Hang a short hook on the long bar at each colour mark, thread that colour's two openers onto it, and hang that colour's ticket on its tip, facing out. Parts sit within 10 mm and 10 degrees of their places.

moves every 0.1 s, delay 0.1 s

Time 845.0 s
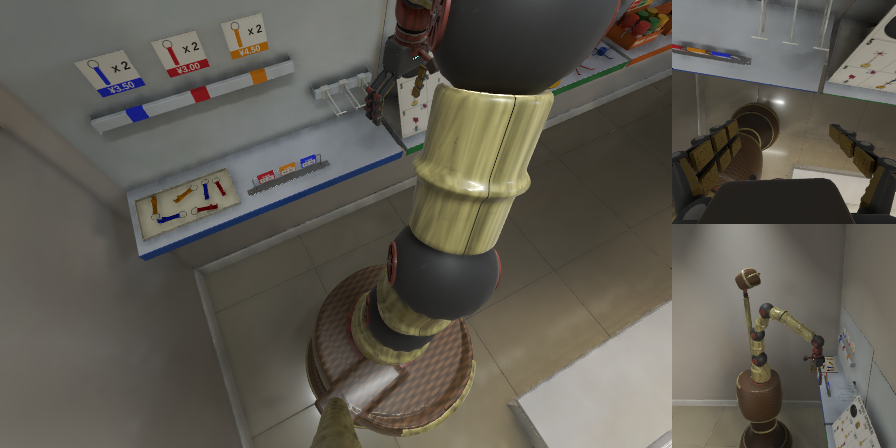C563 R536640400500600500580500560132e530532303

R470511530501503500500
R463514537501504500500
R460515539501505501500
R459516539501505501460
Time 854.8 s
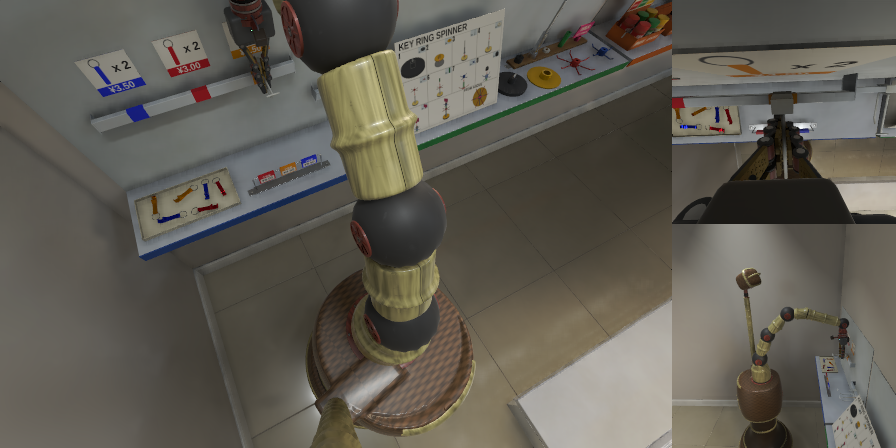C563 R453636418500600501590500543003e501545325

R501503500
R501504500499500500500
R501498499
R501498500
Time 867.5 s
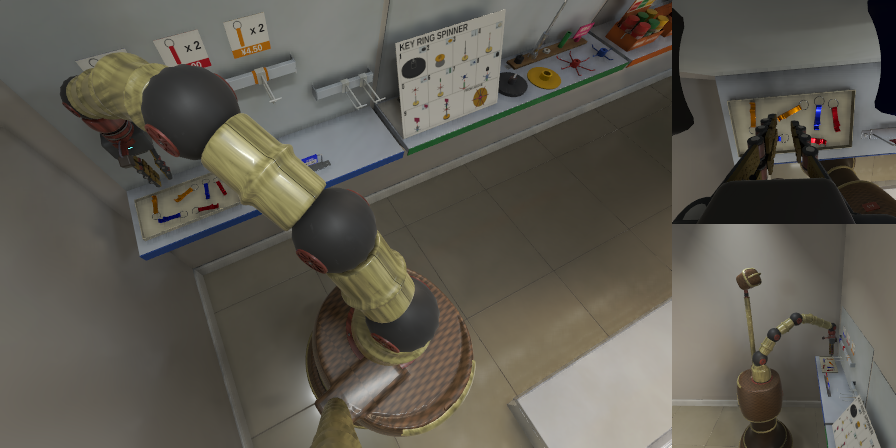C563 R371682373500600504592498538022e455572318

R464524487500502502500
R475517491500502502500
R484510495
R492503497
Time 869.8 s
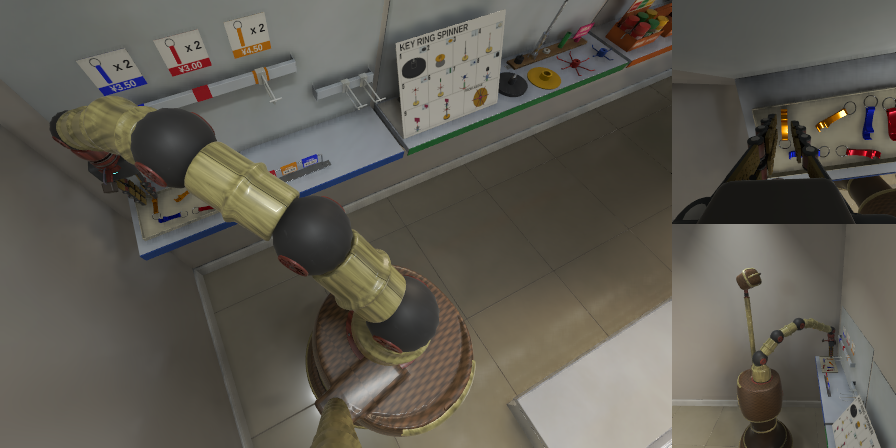C563 R359695369498600504595500532022e446585318

R502504500
R501504500
R501504500
R501504499
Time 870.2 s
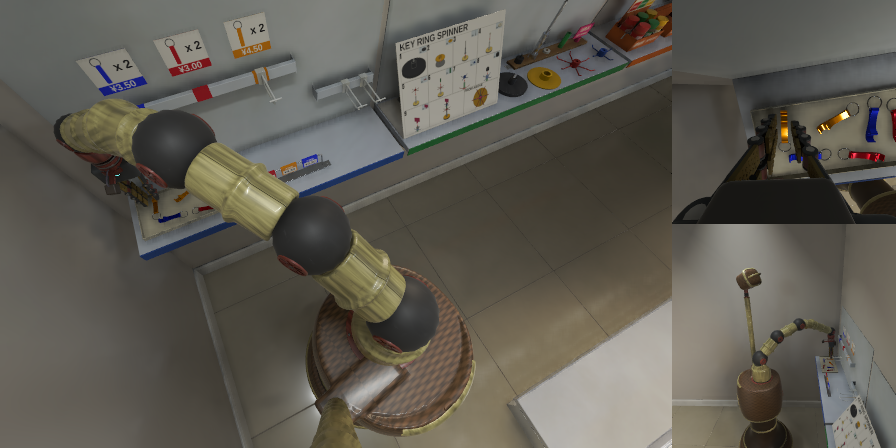C563 R359697369498600504595500532022e445586318

R502504499
R502504500
R502504500
R501504500
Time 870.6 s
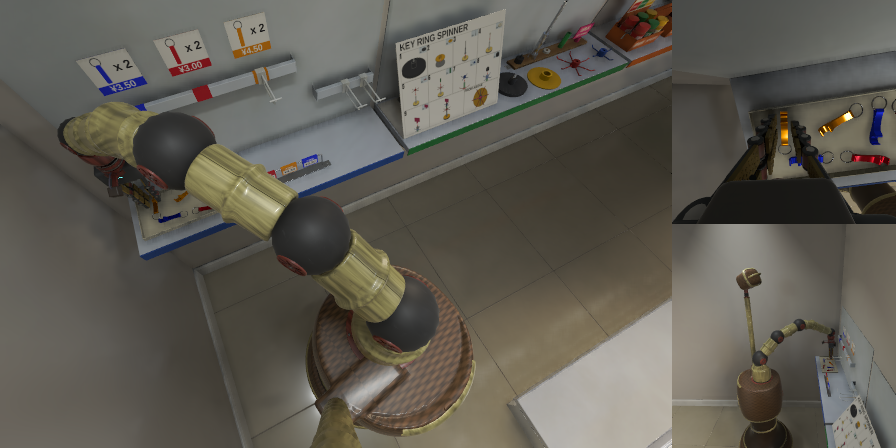C563 R359700369499600504595500532022e445587318

R501502500
R501501500
hold
R502500500
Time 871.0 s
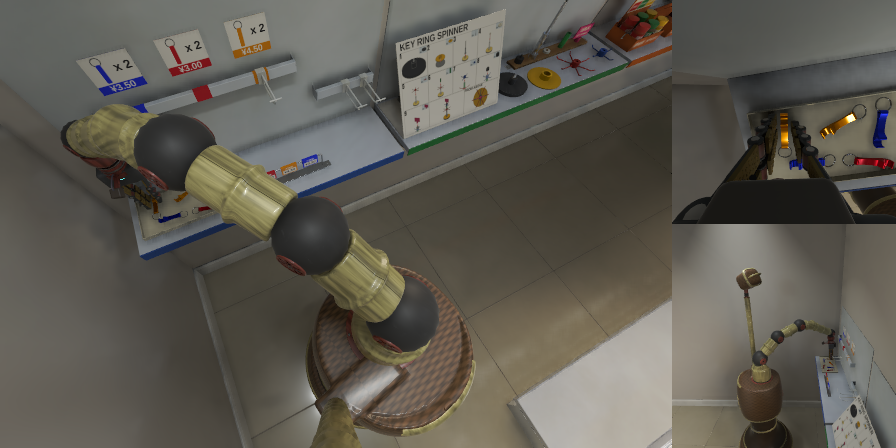C563 R359702369498600504595500533022e445588318

R502500500
R502501500
R501500500
R501500499
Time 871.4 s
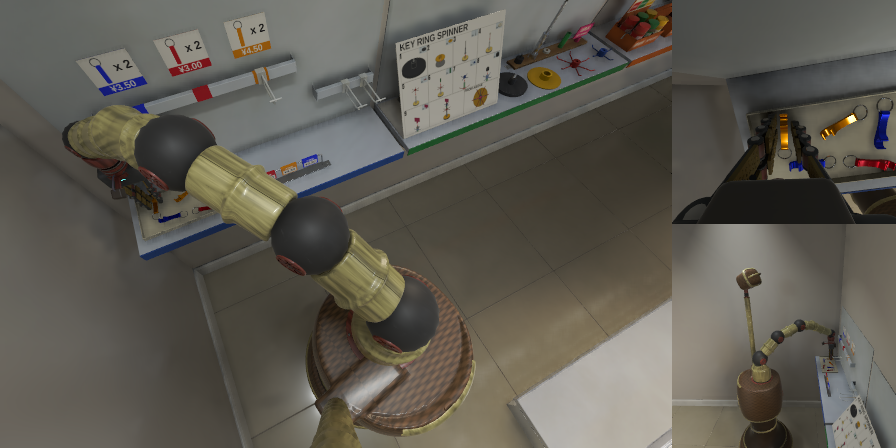C563 R359702369498600504595500533022e444589319

R501500499
R501501499
R502498500
R502498500
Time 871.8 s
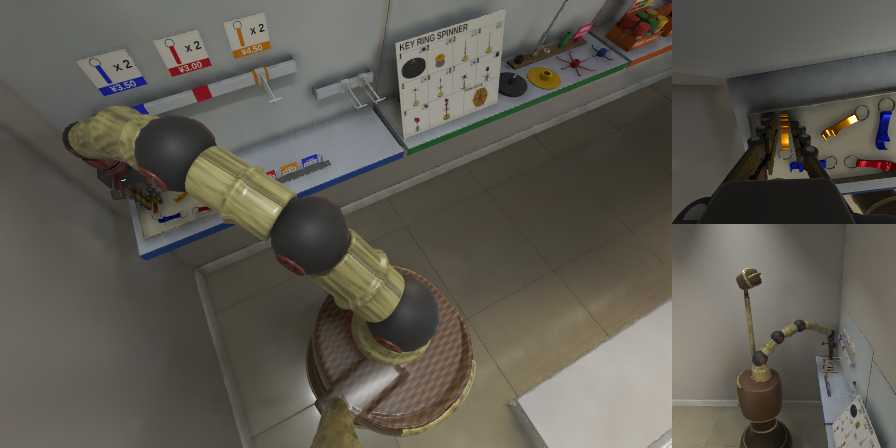C563 R359703369498600504595500533022e444589319

hold
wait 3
R502498499501501500478
hold
hold
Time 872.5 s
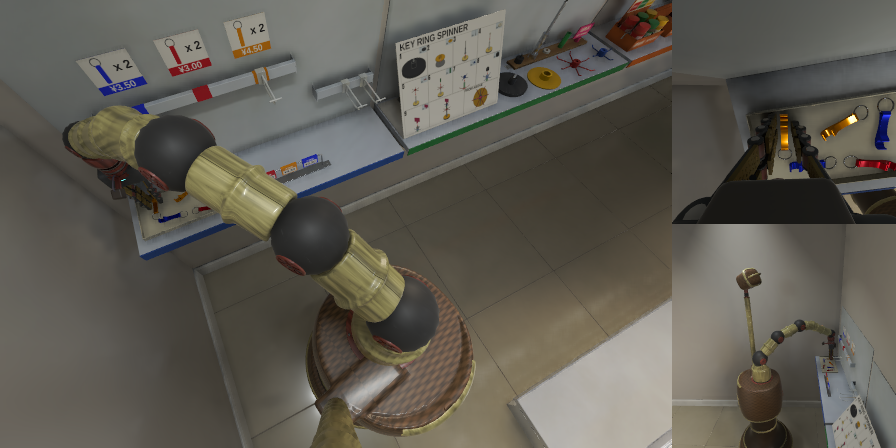C563 R359702369498600505595500532022e444588318

hold
R501498500
hold
hold
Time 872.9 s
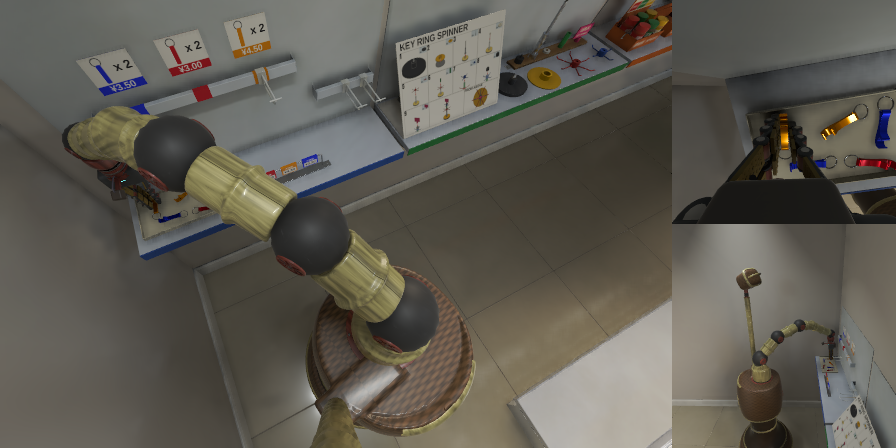C563 R359703369499600505595500532012e444588318

hold
R502490499
R503483499500500501500
R510477501501501504500
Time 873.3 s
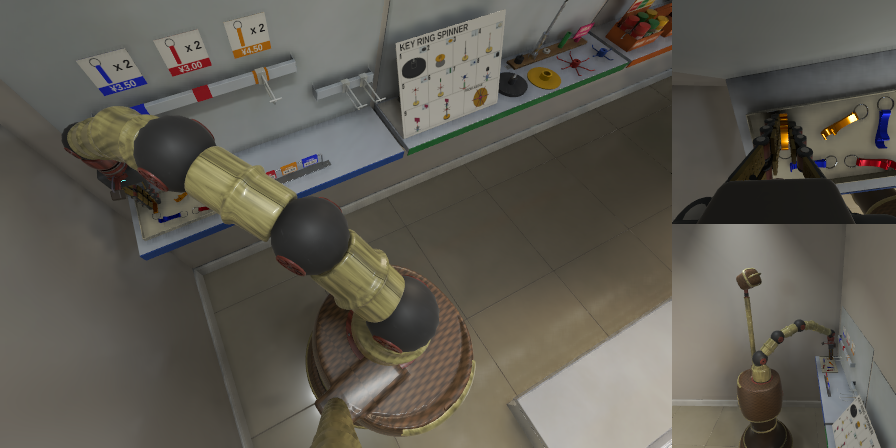C563 R359701369498600505595500532011e445586318

R519477504503503507500
R531476507505506512500
R541477509506509516500
R550477512508510518500
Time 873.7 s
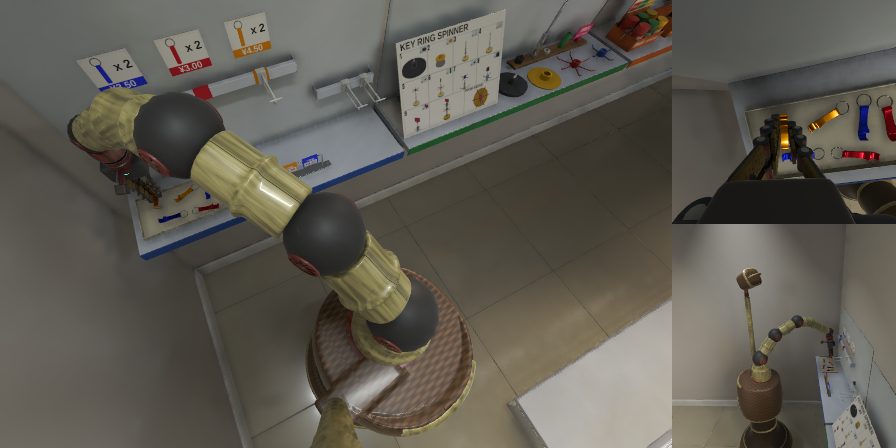C563 R368692371486598511596510527011e460569315

R553477514509511519500
R555476515510512519500
R557476516511513519500
R558474517511512519500
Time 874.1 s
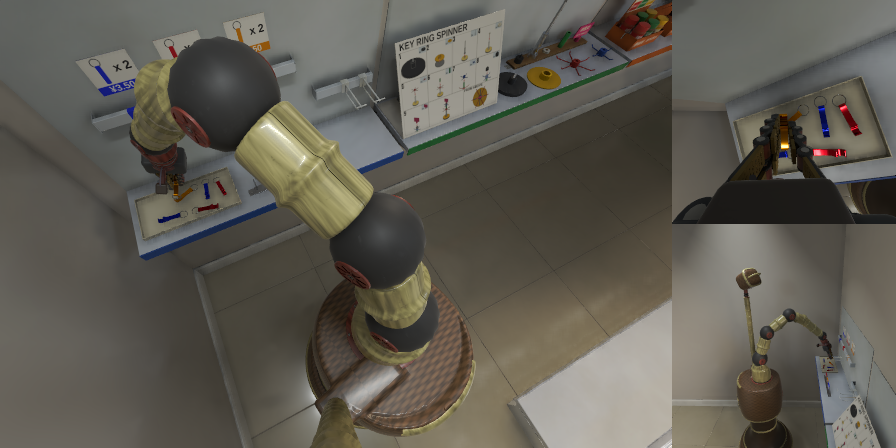C563 R388683377463589527593534514011e481552308

R558473516512512518500
R559473518512513518500
R561473519512513518500
R562474519513513517500
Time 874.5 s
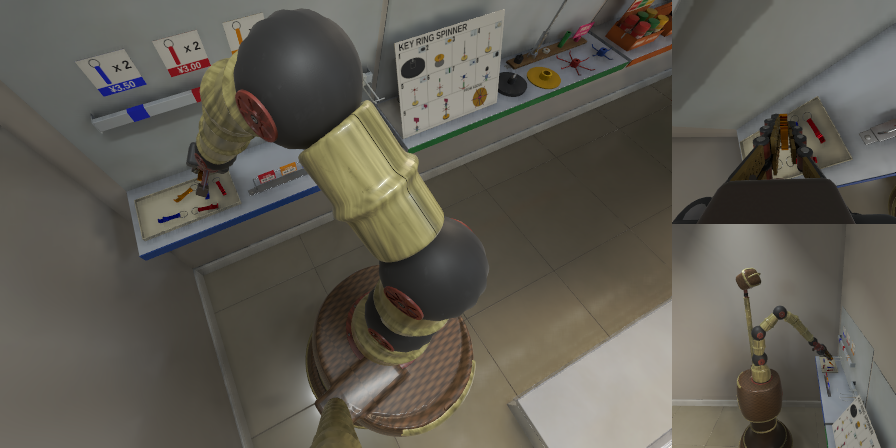C563 R411673383448570549582556506011e499545301

R561473518513514517500
R560473517513514517500
R560472516514513516500
R560472516515513516500
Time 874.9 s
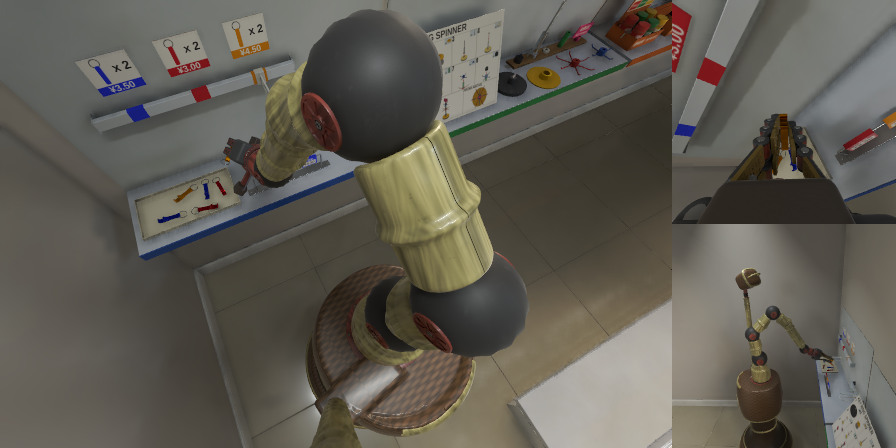C563 R435663390444547569567574504011e511543295

R560472516515512516500
R558473515515512515500
R556474514515511513500
R549477512513510511500
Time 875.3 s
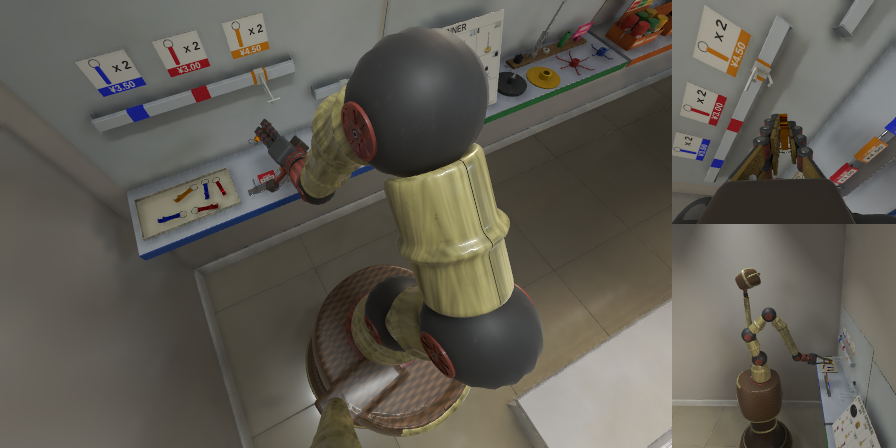C563 R459652395449519584551585511011e517546294

R541481509511508509500
R528485507509506506500
R518490505506504504500
R509494503
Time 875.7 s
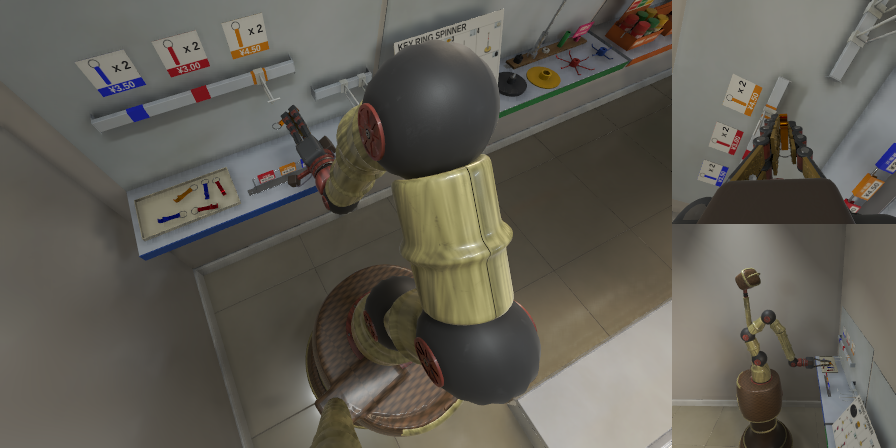C563 R474645398457502590543588519011e519549296

R504498501501501501500
hold
hold
hold
